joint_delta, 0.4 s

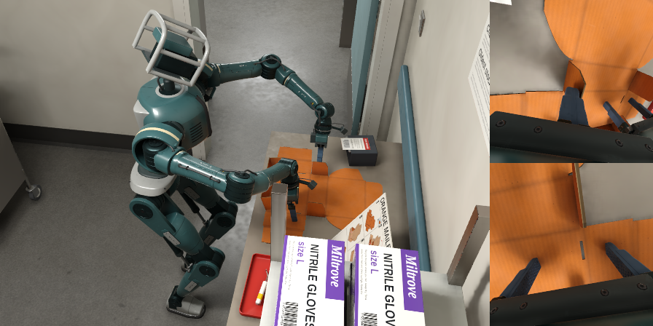R joints 89 21 -114 90 -101 62 -112, 496 -74 16, 17 2 -99, 9 -100 0, 110. L joints 89 33 -107 70 -64 61 -152, 564 150 68, 1 -39 -92, 1 -92 39, 0. Torso joints 361. Base. Camera 606 -1356 1410, -17 72 -67, 98 20 -3

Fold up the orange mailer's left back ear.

R485494492486491489498501 L472440501469487474529501 T499
